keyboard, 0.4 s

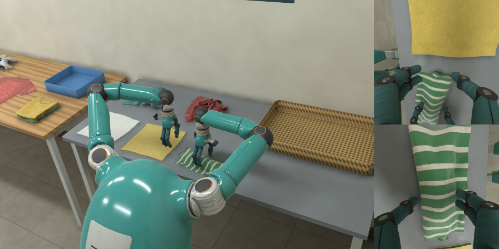R -29 1121 1356, -2 100 -2, -63 -3 -78, 74, tips 0 -46 146, 12 45 147, -12 45 147. L -175 1064 1443, 0 100 1, 50 -1 87, 59, tips 0 39 146, 12 -38 147, -12 -37 147. Base. Camera 1153, -5 56 82, 100 10 0

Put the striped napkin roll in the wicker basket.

R> f9 k1 x1
